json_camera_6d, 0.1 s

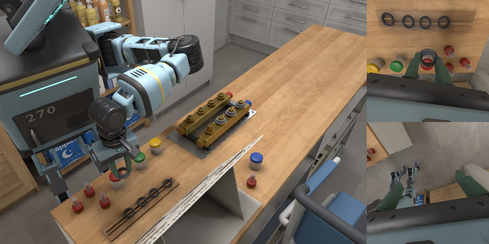R -634 92 567, 3 76 65, -80 41 -43, 110. L -178 140 828, 3 76 65, -84 37 -40, 31. Base. Camera 763, -3 -76 -65
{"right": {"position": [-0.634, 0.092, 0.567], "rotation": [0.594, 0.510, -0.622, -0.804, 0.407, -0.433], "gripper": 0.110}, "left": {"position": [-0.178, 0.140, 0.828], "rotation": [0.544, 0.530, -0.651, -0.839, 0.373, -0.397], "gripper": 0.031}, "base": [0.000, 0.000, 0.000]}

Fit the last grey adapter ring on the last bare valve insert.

{"right": {"position": [-0.634, 0.092, 0.567], "rotation": [0.593, 0.511, -0.622, -0.804, 0.406, -0.433], "gripper": 0.110}, "left": {"position": [-0.135, 0.114, 0.852], "rotation": [0.544, 0.532, -0.649, -0.839, 0.376, -0.394], "gripper": 0.000}, "base": [0.000, 0.000, 0.000]}
